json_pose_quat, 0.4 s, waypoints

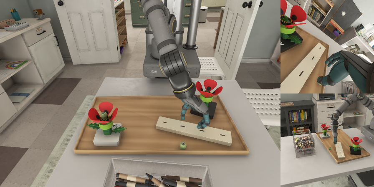R 532 106 101, -5 -15 -99, 34 93 -16, 43, tips 12 11 104, 17 66 105, 4 67 105. Base. Camera 950 7 518, -80 -13 -59, -13 99 -5
{"arm": {"position": [0.532, 0.106, 0.101], "rotation": [0.012, -0.175, -0.981, 0.078], "gripper": 0.043, "thumb": [0.012, 0.011, 0.104], "index": [0.017, 0.066, 0.105], "middle": [0.004, 0.067, 0.105]}, "base": [0.000, 0.000, 0.000]}

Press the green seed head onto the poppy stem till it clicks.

{"arm": {"position": [0.569, 0.085, 0.065], "rotation": [-0.002, 0.097, -0.995, 0.008], "gripper": 0.042, "index": [0.017, 0.067, 0.105], "middle": [0.004, 0.066, 0.105]}}
